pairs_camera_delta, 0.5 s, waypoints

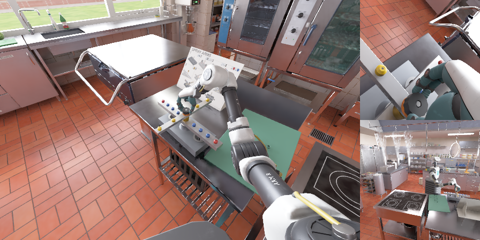R 31 -50 715, 0 72 69, -86 -35 37, 29, tips 15 25 124, 24 69 125, 6 70 125, -10 41 58, -21 40 53. Base. Head -17 44. Camera 622, 0 -72 -69

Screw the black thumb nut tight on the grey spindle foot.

position x=+0 y=+0 z=-1 rotation rx=+0.0 ry=+18.1 rz=+17.4 grip=-15 thumb thumb_x=+3 thumb_y=+17 thumb_z=-4 index index_x=-1 index_y=-9 index_z=-2 middle middle_x=+0 middle_y=-10 middle_z=-3 ring ring_x=-1 ring_y=+2 ring_z=-3 little little_x=+0 little_y=+1 little_z=-1 | base forward=+0 left=+0 turn_left=+0.0 | head pan=+0.1 tilt=+0.0
